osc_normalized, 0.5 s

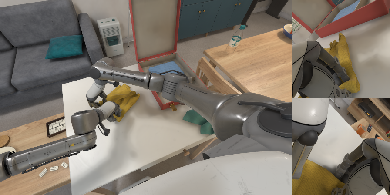R 627 17 22, 3 -8 -100, -26 96 -9, 15, tips 16 32 134, 25 64 136, 7 64 136, -11 63 132. L 521 -38 21, 12 -14 -98, -63 75 -18, 13, tips 16 -33 135, 25 -62 136, 7 -63 135, -11 -63 132. Base. Head -24 53. Camera 122 -29 682, 54 -25 -80, -41 -91 0

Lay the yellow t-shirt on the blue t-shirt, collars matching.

[0.005, -0.018, -0.008, 0.000, 0.000, 0.000, 1.00, 0.004, 0.032, -0.003, 0.001, -0.051, -0.005, 0.001, -0.052, -0.002, 0.000, -0.054, -0.001, 0.022, -0.025, 0.001, 0.000, 0.000, 0.000, 1.00, 0.002, -0.007, 0.000, 0.001, 0.048, -0.001, 0.001, 0.049, -0.001, 0.000, 0.056, -0.001, 0.000, 0.000, 0.000, 0.000, 0.000]
